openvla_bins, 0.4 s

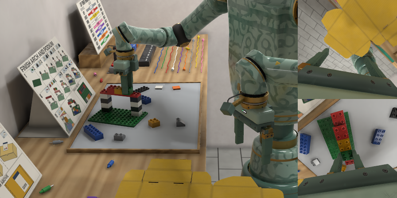R -79 -39 1756, 5 92 38, 40 -36 84, 31. L 257 124 1172, 5 93 37, -35 -33 88, 110. Base. Camera 736, -6 -93 -37

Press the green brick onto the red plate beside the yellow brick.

128 122 126 129 128 127 110 128 128 128 128 128 128 255 128 128 128
